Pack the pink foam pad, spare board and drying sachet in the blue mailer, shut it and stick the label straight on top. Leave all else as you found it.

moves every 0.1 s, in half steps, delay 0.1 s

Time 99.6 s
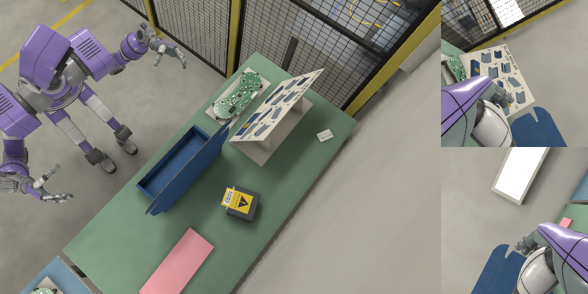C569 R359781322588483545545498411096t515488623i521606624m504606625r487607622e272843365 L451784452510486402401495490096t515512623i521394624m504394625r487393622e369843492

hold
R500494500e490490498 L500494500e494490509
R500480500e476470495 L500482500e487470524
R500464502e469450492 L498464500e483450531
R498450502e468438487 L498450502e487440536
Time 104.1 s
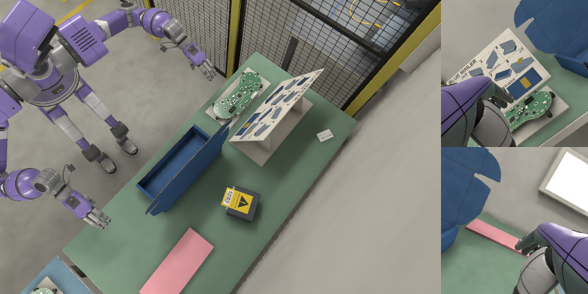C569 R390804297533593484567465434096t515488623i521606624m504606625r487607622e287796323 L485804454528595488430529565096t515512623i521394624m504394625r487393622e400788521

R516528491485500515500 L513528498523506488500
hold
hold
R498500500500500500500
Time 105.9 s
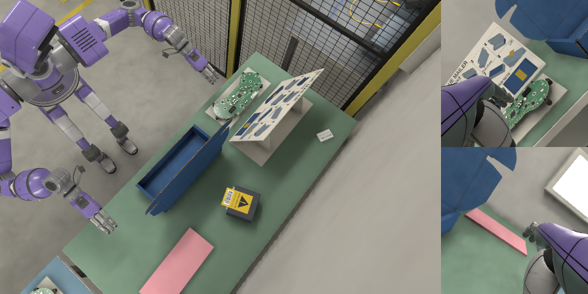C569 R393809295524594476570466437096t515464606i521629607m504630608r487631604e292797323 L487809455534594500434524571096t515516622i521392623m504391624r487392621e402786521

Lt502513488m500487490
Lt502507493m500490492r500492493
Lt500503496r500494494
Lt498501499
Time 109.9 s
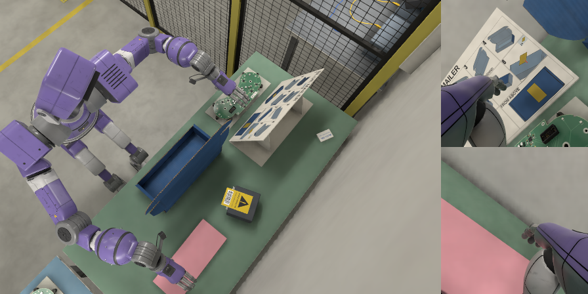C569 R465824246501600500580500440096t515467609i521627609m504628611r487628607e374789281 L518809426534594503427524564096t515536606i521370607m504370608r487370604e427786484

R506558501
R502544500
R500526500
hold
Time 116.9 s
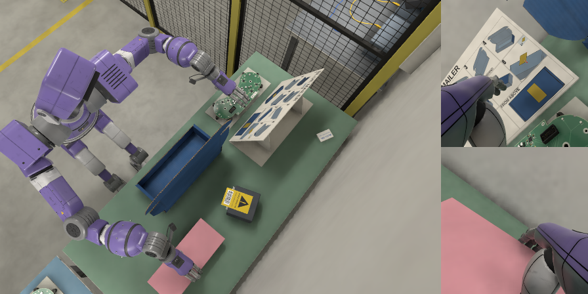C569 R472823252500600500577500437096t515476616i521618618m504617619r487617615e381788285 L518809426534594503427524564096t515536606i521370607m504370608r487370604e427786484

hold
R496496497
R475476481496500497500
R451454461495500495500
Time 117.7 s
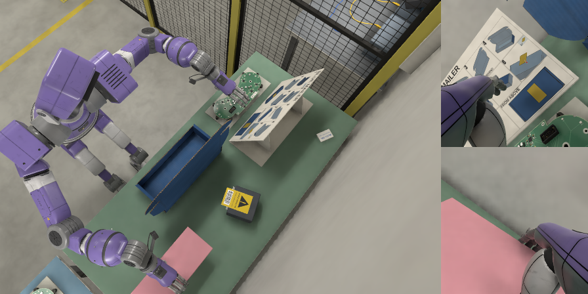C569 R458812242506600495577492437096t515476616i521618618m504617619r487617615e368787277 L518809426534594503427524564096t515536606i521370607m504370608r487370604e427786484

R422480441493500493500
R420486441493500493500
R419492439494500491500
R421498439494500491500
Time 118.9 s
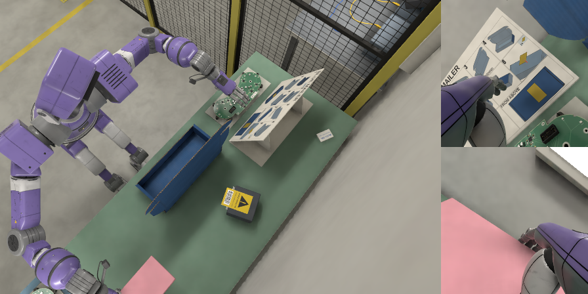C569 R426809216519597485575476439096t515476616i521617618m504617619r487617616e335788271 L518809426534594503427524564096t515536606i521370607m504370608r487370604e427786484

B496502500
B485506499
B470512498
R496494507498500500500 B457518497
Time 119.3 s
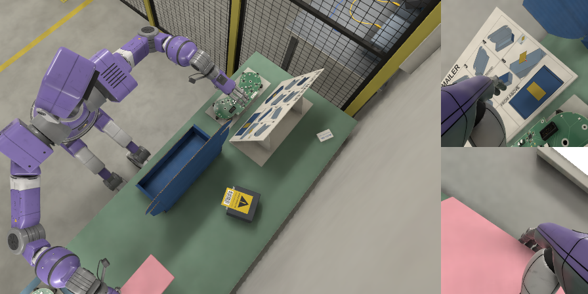C569 R425810219518597486575477438096t516476616i521617617m504617619r487617616e334788273 L517809428533594503427524565096t515536606i521370607m504370608r487370604e426786486

B450521497
Rt497512504m501495502r500495502 B449522496
B456519497
B466514498
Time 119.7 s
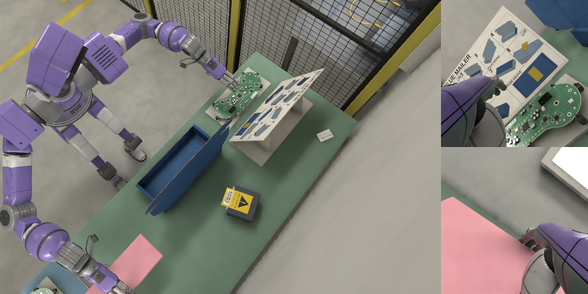C569 R412809239519597484574476438096t515476616i521617617m505617619r487617616e323788292 L506809447534594502428524565096t515536606i521370607m504370608r487370604e417786503

B482507499
hold
hold
hold
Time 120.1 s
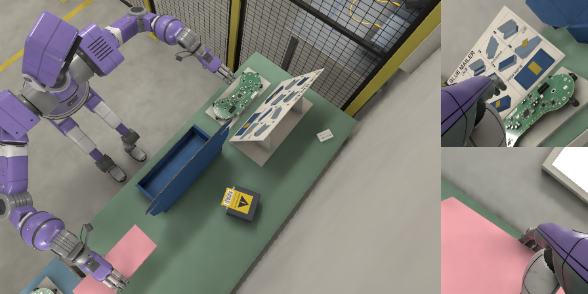C569 R408809245519597484574476438096t515477616i521618617m505618619r487617616e317788301 L503809453534594502428524565096t515536606i521370607m504370608r487370604e412786512

hold
hold
hold
hold
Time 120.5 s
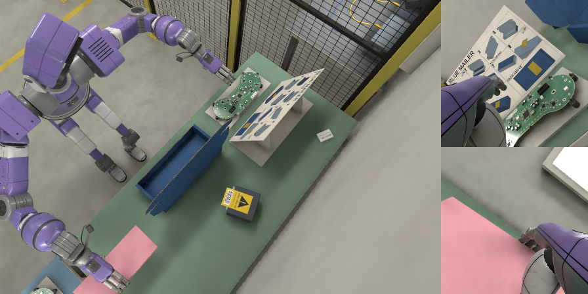C569 R409809245518597484574476438096t515477616i521618617m505618619r487617616e318788301 L503809453534594502428524565096t515536606i521370607m504370608r487370604e413786512

R455496511
R411492527
R396488550
R420488572502500498500t499511504i500488505m500494502
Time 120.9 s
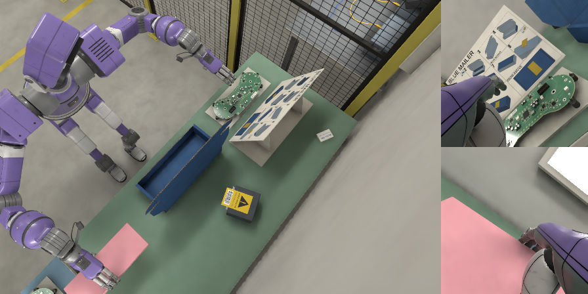C569 R397808248519597484574475438096t515477616i521618617m505618619r487617616e308786302 L503809453534594502428524565096t515536606i521370607m504370608r487370604e413786512

R454488595
R488490610
R515492615
R534494613504498501500
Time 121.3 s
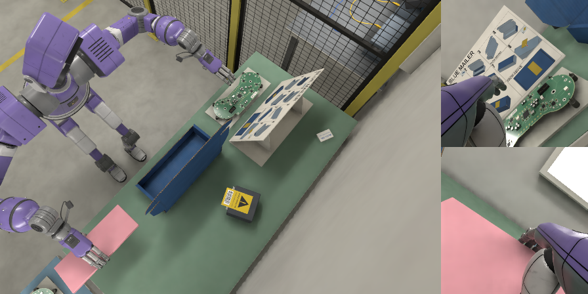C569 R390806267519597484574475437096t515476616i521617618m504617619r487617616e290780305 L503809453534594502428524565096t515536606i521370607m504370608r487370604e413786512

R549494610
R558496608
R563496601
R568498597e600550500
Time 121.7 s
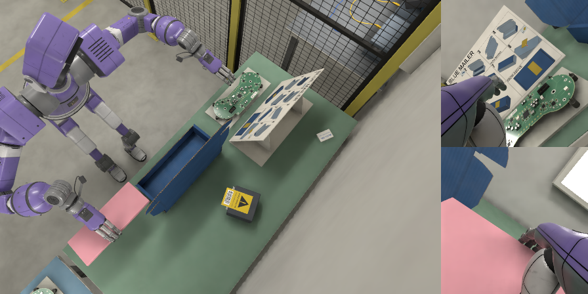C569 R400805290519597486574476438096t515476616i521617618m504617619r487617616e299788305 L503809453534594502428524565096t515536606i521370607m504370608r487370604e413786512

R571498594
R573500592
R577500593502498498500
R576502587
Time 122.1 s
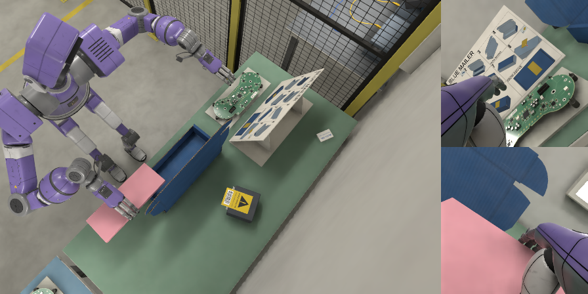C569 R415805309519597486574476438096t515476616i521617618m504617619r487617616e322798306 L503809453534594502428524565096t515536606i521370607m504370608r487370604e413786512

R579504585
R581504584e609510538
R583504582e601502543
R587506583e600500551
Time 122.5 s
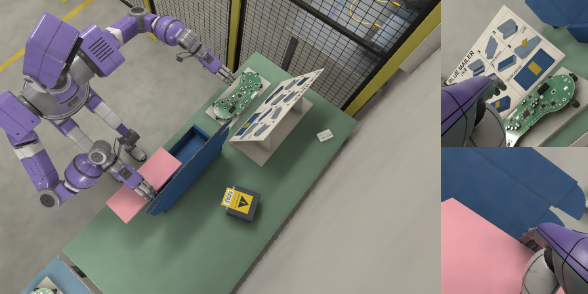C569 R431805327520597487574476438096t515476617i521617618m504617619r487617616e344803314 L503809453534594502428524565096t515536606i521370607m504370608r487370604e413786512

R588508579500498498500t497510504m501495501e591498555
R590512578e586494558
R592516572e577490561
R587518563502500498500e568488559
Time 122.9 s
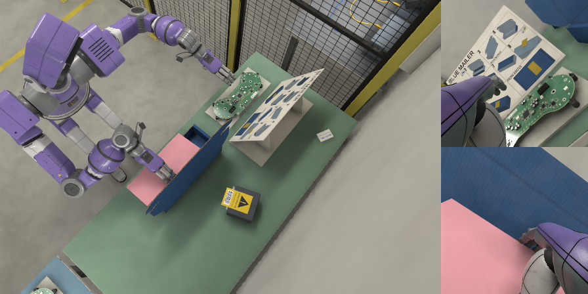C569 R449807343520597487575476438096t514476617i521617618m505617619r487617616e364802325 L503809453534594502428524565096t515536606i521370607m504370608r487370604e413786512

R557512540
Rt500511504i499489504m500495501r500494502
hold
R498502498
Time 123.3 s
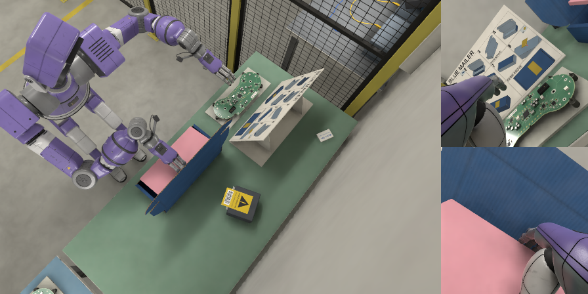C569 R459809350520597488575476438096t515476617i521617618m505617619r487617616e374800333 L503809453534594502428524565096t515536606i521370607m504370608r487370604e413786512

R502504498500500498500
R512516492
R517530485
R513544486502500500500
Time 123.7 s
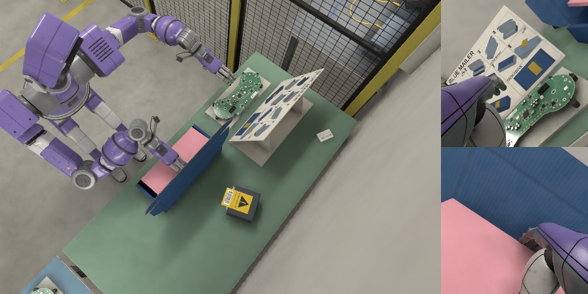C569 R460811349521597488574476438096t516476617i521617618m504617619r487616616e373801333 L503809453534594502428524565096t515536606i521370607m504370608r487370604e413786512

R506550493
R502552498502500500500
R500552500t497511503i500489504r501495502
R500544500502500500500e487512502
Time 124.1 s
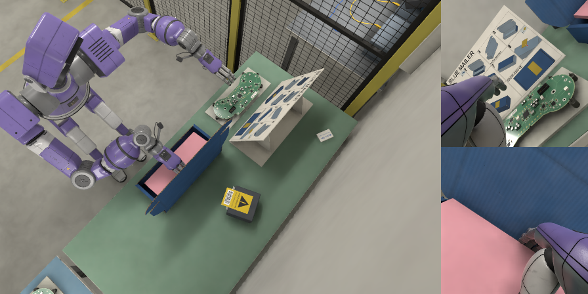C569 R462821348521597489575477437096t516476617i521617618m504617619r487616616e370804334 L503809453534594502428524565096t515536606i521370607m504370608r487370604e413786512

R500540500e492508500
R500534500502500502500
R500532500t496509503i500487505
R500518500502500502500
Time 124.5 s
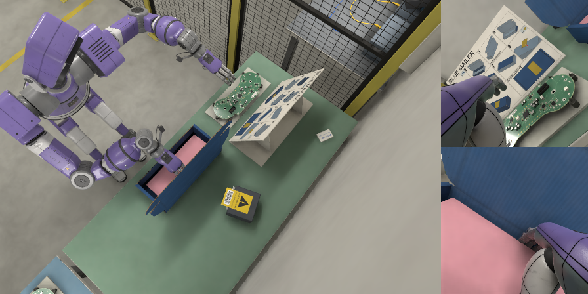C569 R462829348520598490575478437096t516477617i521618617m504618619r487617616e368807335 L503809453534594502428524565096t515536606i521370607m504370608r487370604e413786512

hold
hold
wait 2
R502500498
hold
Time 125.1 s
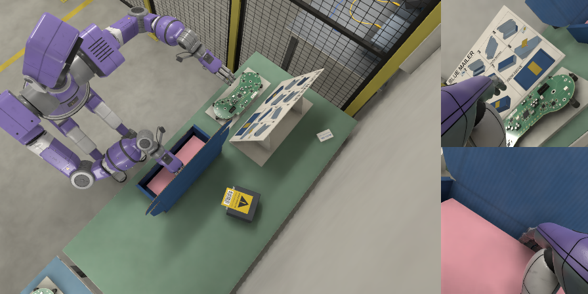C569 R462831348519598490575479437096t515477616i521617617m504618619r488617616e368807335 L503809453534594502428524565096t515536606i521370607m504370608r487370604e413786512

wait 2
Rt499504502i500494503m500497501r500497501
Rt500501500i500500501m500501500r500500501
Rt500499499i500501499m500501499r500501499
Rt498498499i500501499m500502499r500501499
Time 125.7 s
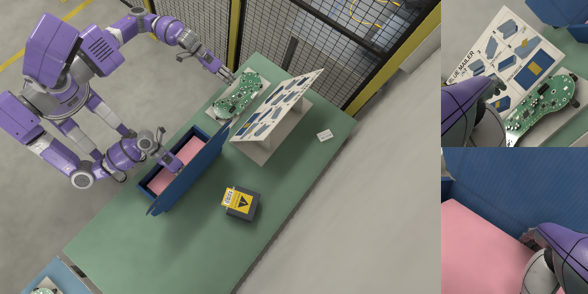C569 R462831348519598490575479437096t515476616i521619617m504618619r487618616e368807335 L503809453534594502428524565096t515536606i521370607m504370608r487370604e413786512

Rt498497498i500501498m500502498r500502498
Rt500498498
Rt499499499i500501499m500502498
Rt501499499
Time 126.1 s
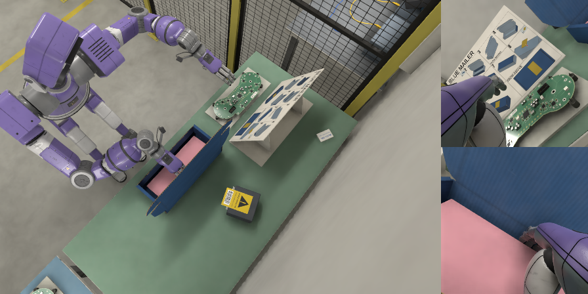C569 R462831348519598490575479437096t514474615i521620615m504620617r487621614e368807335 L503809453534594502428524565096t515536606i521370607m504370608r487370604e413786512

Rt500498499
hold
R500492500
R500480500
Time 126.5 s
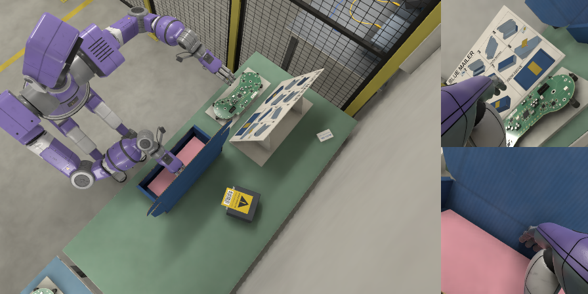C569 R462831348519598490575479437096t515475615i521621615m504621616r487621613e368807335 L503809453534594502428524565096t515536606i521370607m504370608r487370604e413786512

R500478500
hold
R500496500m500501499
hold
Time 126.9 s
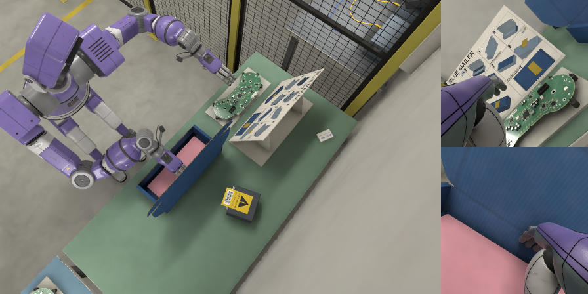C569 R462828348519598490575479437096t514474615i521621615m504621616r487621613e369807335 L503809453534594502428524565096t515536606i521370607m504370608r487370604e413786512

Rt500498499
Rm500501500e498508508
Re494522527
Rt501498499e493534544
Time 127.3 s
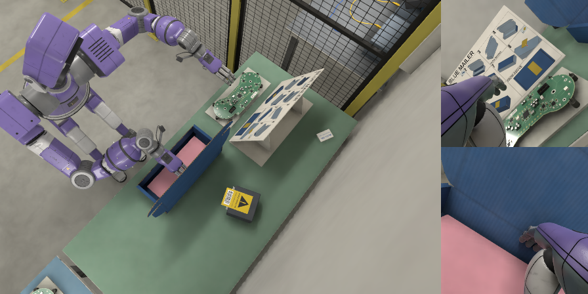C569 R462828348519598490575479437096t514474615i521621615m504621616r487621613e369807335 L503809453534594502428524565096t515536606i521370607m504370608r487370604e413786512

Re494534552
Rm500501500e496526542
hold
hold
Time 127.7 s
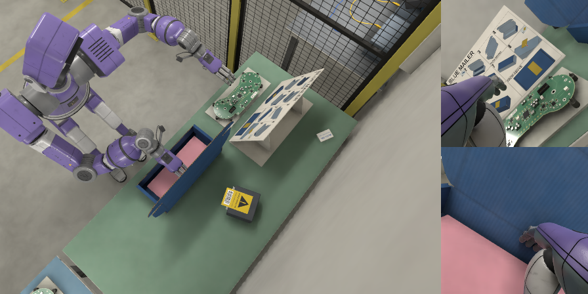C569 R462828348519598491575479437096t515473614i521621615m504622616r487621613e367813344 L503809453534594502428524565096t515536606i521370607m504370608r487370604e413786512

Rm500500501
hold
Ri500498501m500498501r500498501
R498478502t500503502i500493505m499492504r500492505e508486483
R498442502498500498500t500511506i500488508m499487507r500487508e518470471
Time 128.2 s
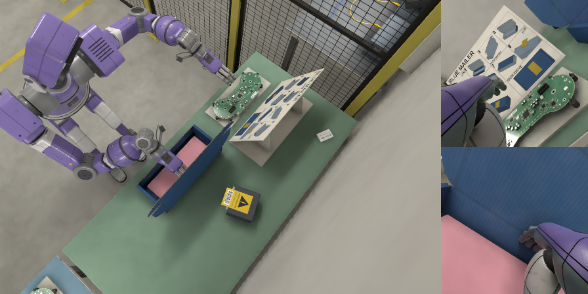C569 R462828348519598490575479437096t515473614i521621615m505621617r487621614e367814345 L503809453534594502428524565096t515536606i521370607m504370608r487370604e413786512

R490420498497500495500t500511506i500487507m500487507r500487506e518468471
R477420491495498497500t500508505i500486506m500488505r500487503
R454436474494494501500t500504503i500487503m500489502r500488501
R430458453493488503500t500504503m500489501r500488500
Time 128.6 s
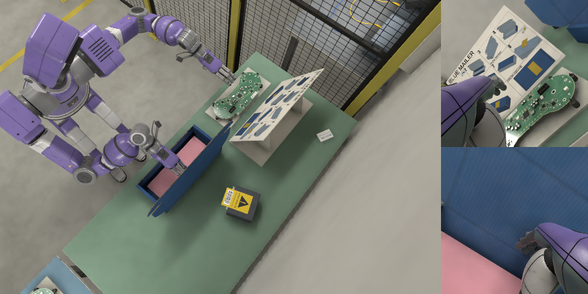C569 R460814347522597488575476438096t515484621i521605624m504606625r487604621e370808339 L503809453534594502428524565096t515536606i521370607m504370608r487370604e413786512

R413476437491486504500t500508503i500491500m500488500r500487500
R410486433491484504500t500512502i500489500m500488500r500488500
R410492429491484504500t500512501i500489500m500489500r500494500
R411496427491484504500t500512500i500495500m500495500r500497500
